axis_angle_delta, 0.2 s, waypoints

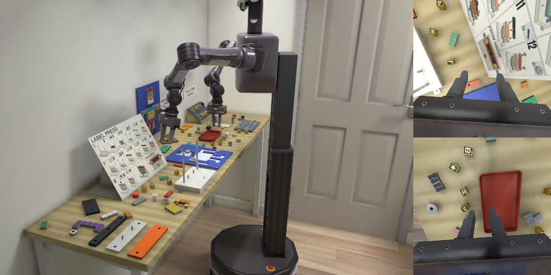R 233 -251 93, 0 1 -100, 94 -34 0, 25. L 476 178 148, 19 18 -96, 70 -71 1, 52. Base. Camera 224 1854 766, 3 -94 -34, -100 -3 1

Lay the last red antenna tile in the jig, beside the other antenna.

right position: -0.9 -5.3 0.4; rotation: -0.99 -0.04 0.13 0.3
left position: 0.4 -3.7 -1.2; rotation: 0.22 -0.24 -0.95 9.0; gripper: 2.8
base: 0.0 0.0 0.0
